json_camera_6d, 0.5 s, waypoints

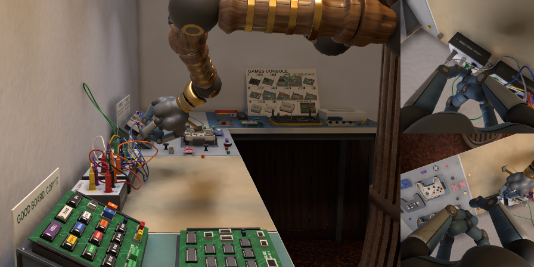R -43 -286 1649, 7 100 5, -87 9 -48, 0, tips 0 20 148, 20 0 179, 0 -25 105, -20 0 179. L -182 18 1447, -72 57 40, 59 81 -9, 0, tips 0 -20 151, 12 0 175, 0 24 107, -13 0 175. Base. Camera 383, 0 -98 -18
{"right": {"position": [-0.043, -0.286, 1.649], "rotation": [0.483, 0.009, -0.876, -0.873, 0.085, -0.480], "gripper": 0.000, "thumb": [0.000, 0.020, 0.148], "index": [0.020, 0.000, 0.179], "middle": [0.000, -0.025, 0.105], "ring": [-0.020, 0.000, 0.179]}, "left": {"position": [-0.182, 0.018, 1.447], "rotation": [0.371, -0.170, 0.913, 0.586, 0.806, -0.088], "gripper": 0.000, "thumb": [0.000, -0.020, 0.151], "index": [0.012, 0.000, 0.175], "middle": [0.000, 0.024, 0.107], "ring": [-0.013, 0.000, 0.175]}, "base": [0.000, 0.000, 0.000]}

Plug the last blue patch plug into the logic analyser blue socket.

{"right": {"position": [-0.043, -0.286, 1.649], "rotation": [0.483, 0.009, -0.876, -0.873, 0.085, -0.481], "gripper": 0.000, "thumb": [0.000, 0.026, 0.141], "index": [0.019, 0.001, 0.178], "middle": [0.000, -0.026, 0.113], "ring": [-0.020, 0.000, 0.178]}, "left": {"position": [-0.183, 0.013, 1.446], "rotation": [0.371, -0.169, 0.913, 0.587, 0.805, -0.089], "gripper": 0.000, "thumb": [0.000, -0.026, 0.144], "index": [-0.007, 0.000, 0.163], "middle": [0.000, 0.025, 0.112], "ring": [0.005, 0.000, 0.163]}, "base": [0.000, 0.000, 0.000]}
